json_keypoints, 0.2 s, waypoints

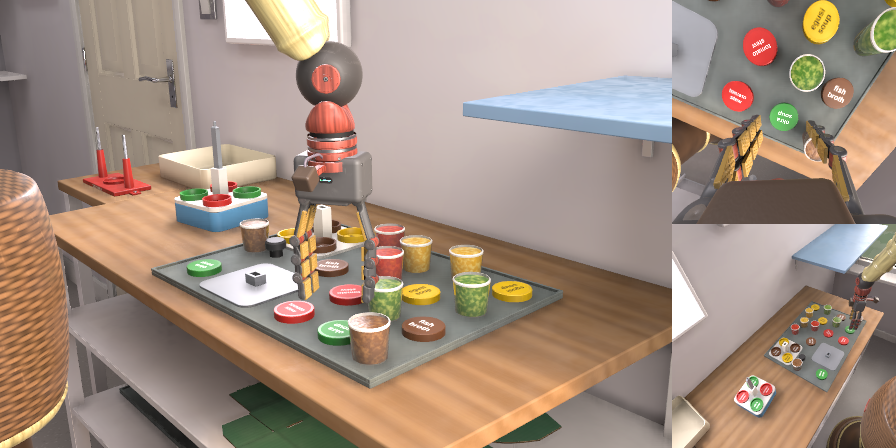R 437 -406 884, 0 0 -100, 47 -88 0, 72. Base. Camera -173 -1149 1259, 61 74 -29, 76 -64 -4
{"arm": {"points": [436.4, -406.6, 1003.9, 414.7, -365.5, 884.0, 458.4, -446.8, 883.8]}, "base": [0.0, 0.0, 0.000]}

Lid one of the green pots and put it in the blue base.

{"arm": {"points": [436.6, -406.5, 970.7, 415.2, -365.6, 850.7, 458.8, -446.9, 850.7]}, "base": [0.2, 0.0, 0.000]}
